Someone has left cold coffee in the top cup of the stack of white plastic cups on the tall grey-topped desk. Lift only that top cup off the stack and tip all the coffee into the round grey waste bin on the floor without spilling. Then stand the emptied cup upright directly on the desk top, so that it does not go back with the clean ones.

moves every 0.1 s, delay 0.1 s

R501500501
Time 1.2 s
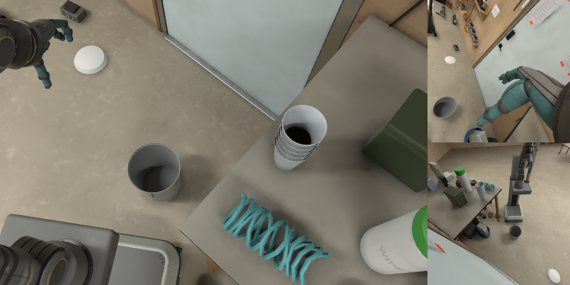C568 R431640350500600500516500599081t513490603i518589604m503590605e408637263

Rt500499500i500502500
Rt500493497i500508496m500505498
Rt500486493i500514492m500512494
Rt499483489i500521486m500518488
Rt500485488i500516489m500513490
Ri500512490m500510491
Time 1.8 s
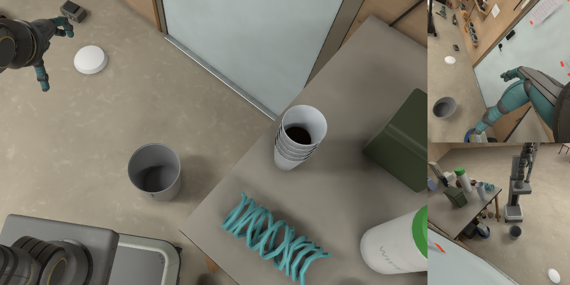C568 R431640350500600500516500599081t512478598i518599600m503600600e408637263

Ri500507493m500506495
Ri500506494
Ri500504495
Ri500503496
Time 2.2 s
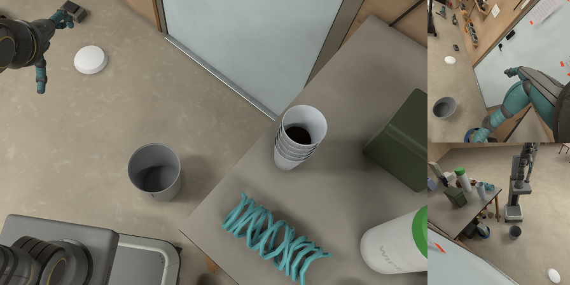C568 R431640350500600500516500599081t513469589i517610592m503610591e408637263

Ri500503496
Ri501503496
Ri501503496
Ri501502497
Ri500502497
Ri500502497
Ri500502497
Ri500502497
R504500500501501500500i500502497
R508501499502503501500i500502496
R515502498505506502500
R523503497508509502500
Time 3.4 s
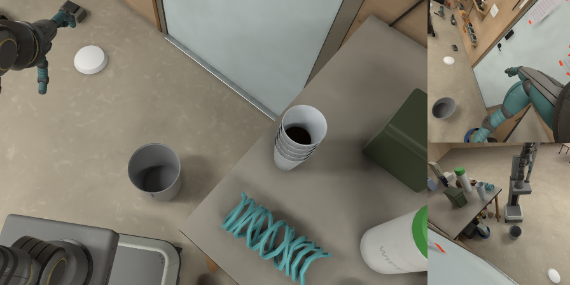C568 R433640350500600502518498598081t513469589i518611591m503611591e408637262

R533503496512513503500i500499500
R541505495515516504500i500499501
R550506494519520504500
R557507494521522505500
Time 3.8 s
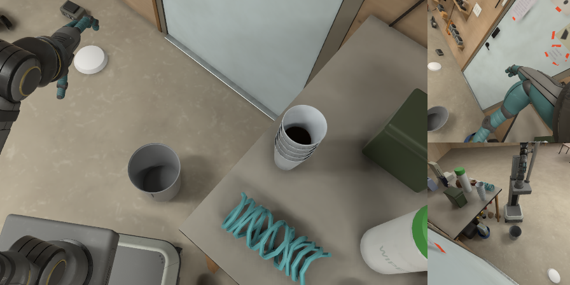C568 R443641349497599515532486594081t513469589i518611590m503611591e406637258

R560508493522524505500
R562509493523525505500
R562509492523525505500
R562509492523525505500
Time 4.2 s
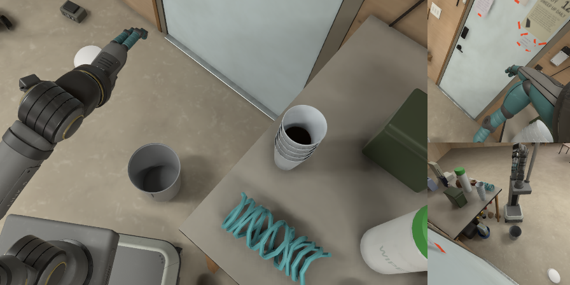C568 R462643347499592540556468576081t513469589i518610590m503611591e404639252

R562509493523525505500
R561510493523525506500
R559511492523525506500
R556512491523525505500
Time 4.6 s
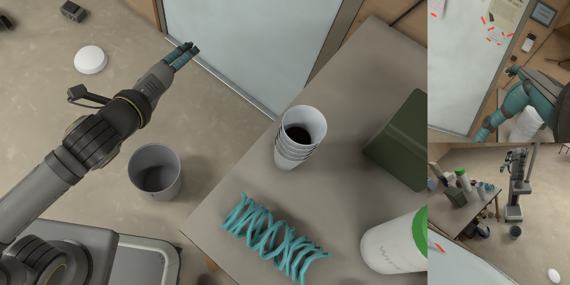C568 R482646345508579561576455548081t513469589i518610590m503611591e403639251

R552514488523526505500
R548516485523526505500
R543518482523526505500
R540520480523525505500
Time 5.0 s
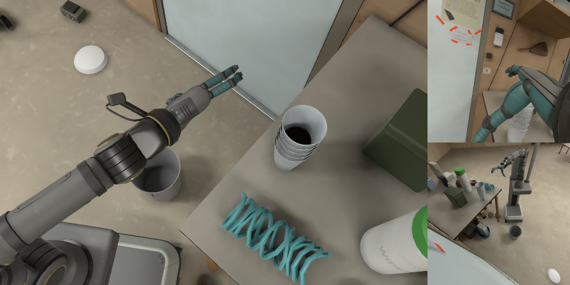C568 R499650341523562575587452512081t513469589i518610590m503611591e404638253

R536522477523525505500
R533523476523525505500
R532524476523525506500
R531524476523525506500
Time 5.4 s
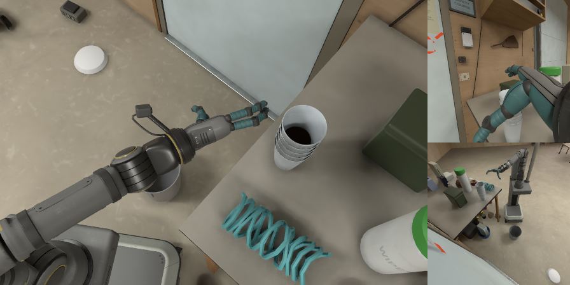C568 R511656333542543580588459476081t513469589i518610590m503611591e406638254

R532525476522525506500
R531524476522526505500
R530522478521524505500
R527520481520522505500
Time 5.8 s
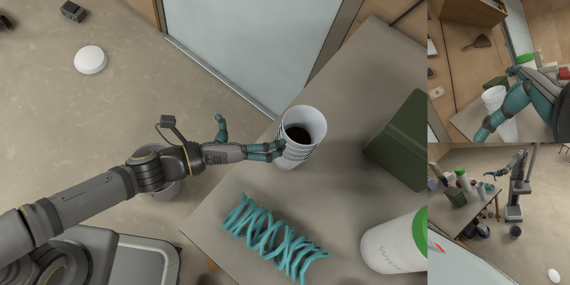C568 R522663325561527574579475444081t513469589i518610590m503611591e410637261

R523517484517519504500
R519515487514516503500
R514510490510512502500
R510507493507508502500
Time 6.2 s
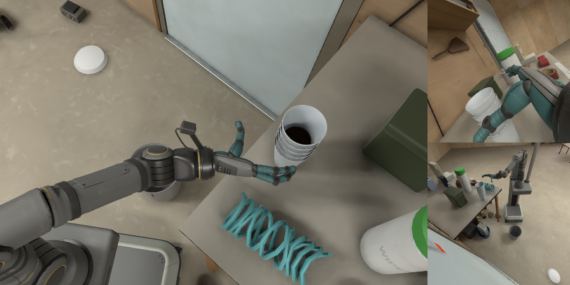C568 R529668319575516564566490425081t513469589i518610590m503611591e415637269

hold
hold
R501501500
hold
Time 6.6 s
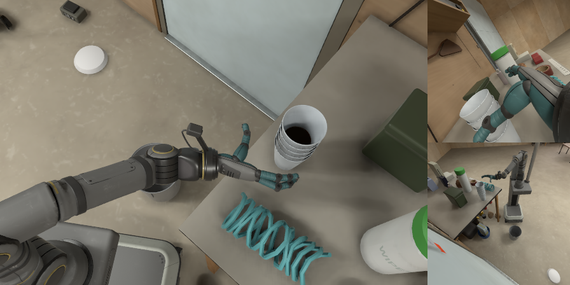C568 R531670317578514561562495422081t513469589i518610590m503611591e416638272

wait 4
R501499501
hold
hold
R500500501
hold
hold
R502501503t500504504i500493505m500495504
R505501505
R510503509t500504504m500495504
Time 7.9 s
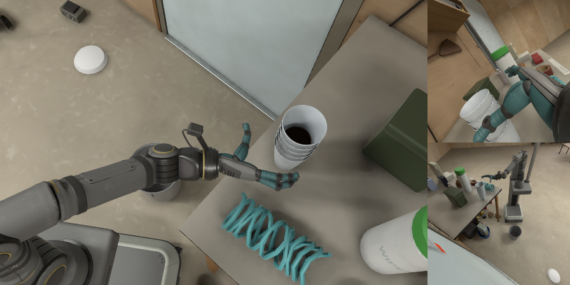C568 R531670318578514561562495422081t512470591i518608592m503609593e416638272

R515504512t500503502i500497502m500496503
R521506517t500502502
R525507520
R527508522t500500499i500498501
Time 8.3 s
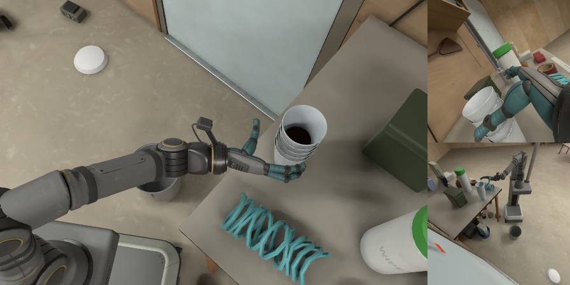C568 R536671322578514561562495422081t513474594i518603595m503604596e419639277

R527508523t500505502i500495503m500497501
R525507521t501500500i501500500m500499500
R521506518t500505503i500498501m500498501
R516505513t500509505i500495502m500497501
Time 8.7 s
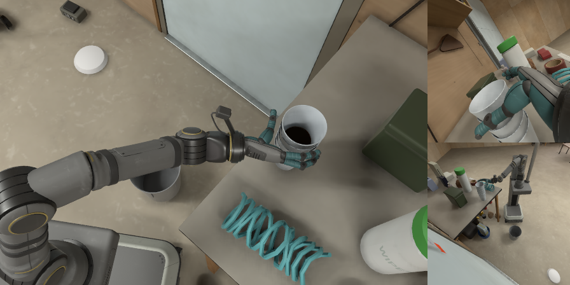C568 R545673328578514561562495422081t513476595i518601597m503602597e426643286

R511503510t500511506i499492504m500496502
Rt500496498i500504498m500502499
Rt500492496
hold
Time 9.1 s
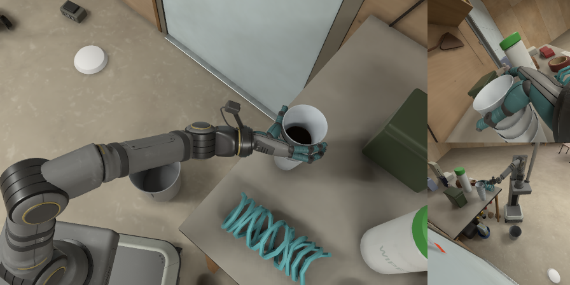C568 R549675331578514561562495422081t513482598i517598598m503601598e429646291

hold
Rm500501500
hold
Rt500505503i500495504m500496504
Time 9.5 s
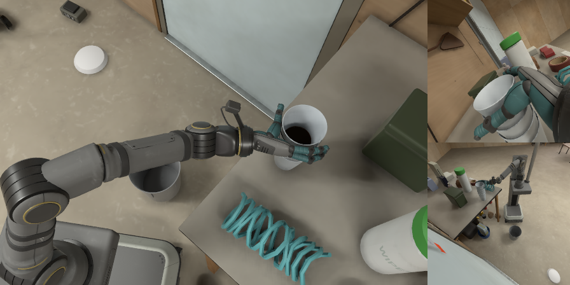C568 R549675331578514561562495422081t513475595i518603595m503604596e430646291

hold
Ri500494504m500495504
Ri500493504m500494503
Ri500493504m500493503
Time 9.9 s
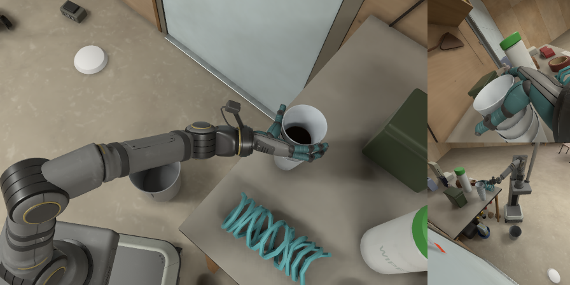C568 R549675331578514561562495422081t513480598i518598599m503599601e430646291

Rt500501501m500494503
Rt500503501i500494503m500495503
Rt500503502i500494503m500496503
Rt500504502m500495502
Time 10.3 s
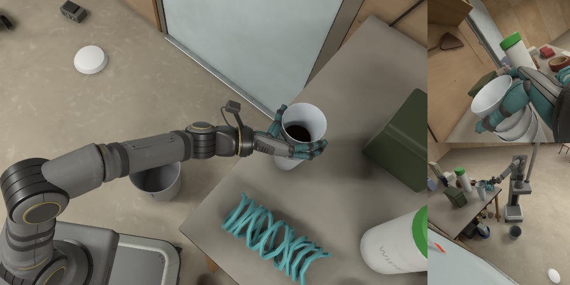C568 R549674331578514561562495422081t513482599i518591603m503592604e430646291

Rt500504502i500501500m500494501
Rt500499499m500494500
hold
Rm500496500
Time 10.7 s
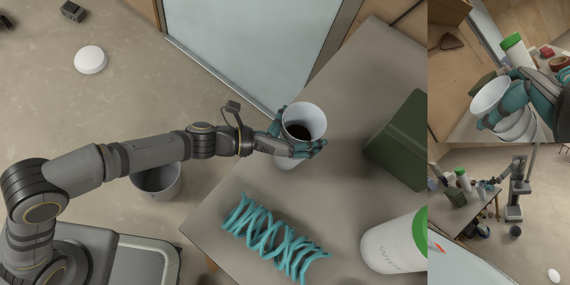C568 R549675331578514561562495422081t512484600i518592603m503586605e430646291

Rm500495500
hold
Rt500503502i500496502m500499500
Rt500509503i500492502m500499500
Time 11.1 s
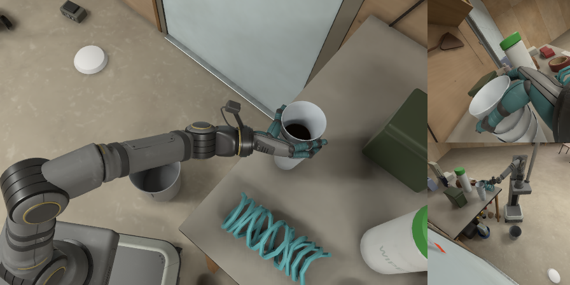C568 R549674331578514561562495422081t512482599i518592603m504582605e430646291

Rt501514504i500489503m500497500
Rt501514504i500491503m500494501
Rt500513503i500491502m500490500
R500499501t500511503i500490503
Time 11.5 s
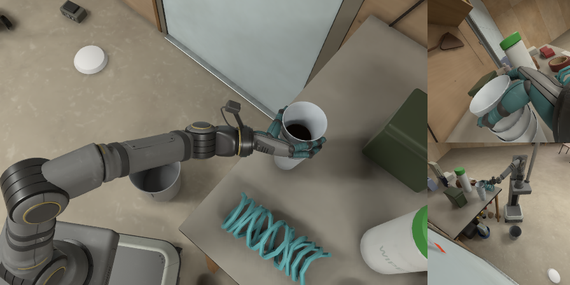C568 R549675331578514561562495422081t513488602i518587605m504583605e430646291

R500497501t499511503m500492500
R500493501i500492502
R500487500
R500478500
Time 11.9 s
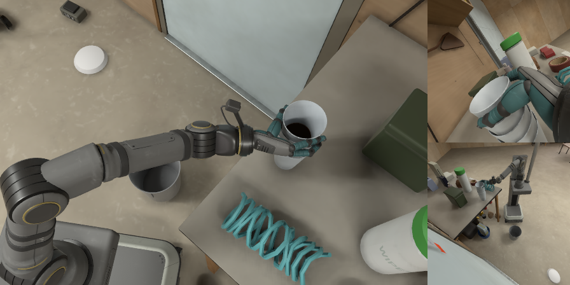C568 R549673332578514561562495422081t512487602i518585605m504578606e429646291

R500469500t501513503m500498500
R500460501
R500452500
R500449500
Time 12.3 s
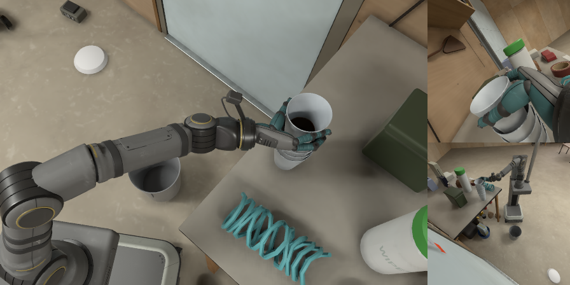C568 R549664331578514561562495422081t512488602i518586605m504578606e428644289

R500450500t501511502
R500458501
R500469501
R500479501
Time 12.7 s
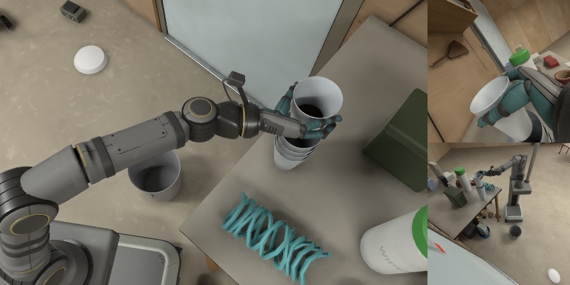C568 R549649331578514561562495422081t512489603i518586605m504579606e427643286

hold
hold
R500498500
Rt501509501m499496500
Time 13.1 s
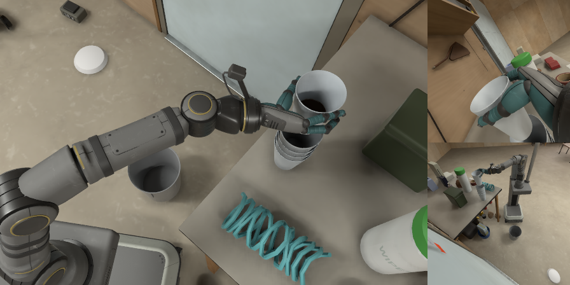C568 R549645332578514561562495422081t512489603i518586605m504579606e427643286

hold
hold
R496500503500501500500
R491499507500502500500
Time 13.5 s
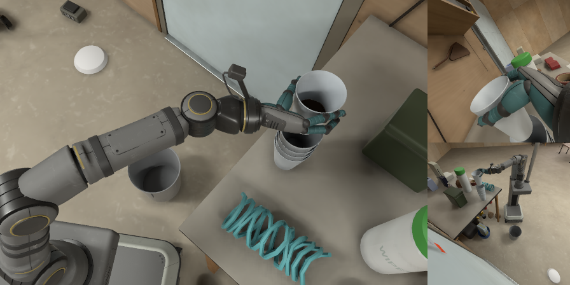C568 R549645331578514561562495422080t513490603i518586605m503579606e427643286

R482499515500503500500
R474499523499504500500
R463500531499506500500
R454503537499507500500
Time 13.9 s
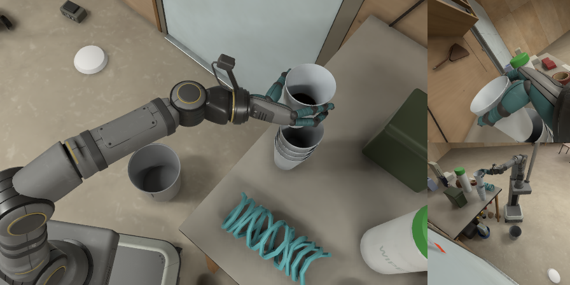C568 R543645336580514558559494420080t513490603i518586605m503579606e425642286

R447510539499506500500
R443519539499505500500
R443532534500502500500
R443544529500500500500
